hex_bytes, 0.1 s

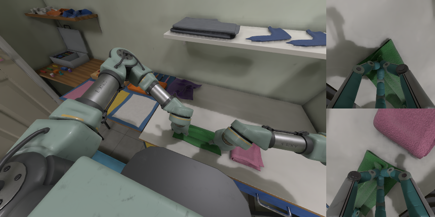R 279 535 245, 13 94 32, -37 35 -86, 3, tips 0 -10 144, 8 4 143, -8 4 143. L 96 536 327, 13 94 32, 38 -34 86, 4, tips 0 6 146, 4 -8 146, -13 -7 144. Base. Head 22 48. Camera 1321, 0 75 67, 100 0 0

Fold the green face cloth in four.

8088057F67E08087FDF9780073983A8D387A85A72D87A85A8037F17F4825800800FFF8008DA8408ED77386674679A84D800800800800800
